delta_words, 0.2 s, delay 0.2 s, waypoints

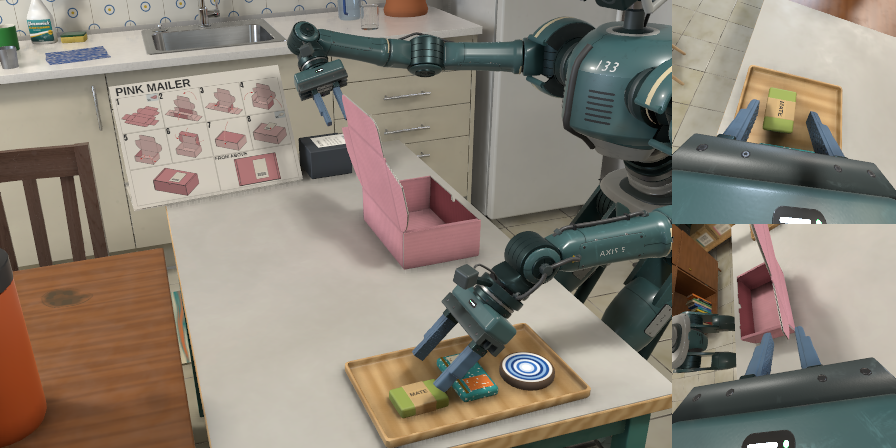R -19 493 1568, 34 69 -64, -94 21 -27, 31. L 112 650 871, -68 71 -20, -29 -1 96, 67. Base. Camera 1515, -2 43 90, 100 4 0

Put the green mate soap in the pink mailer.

R right 0 L left 13 down 37 near 4 tipaway 0 B500500500
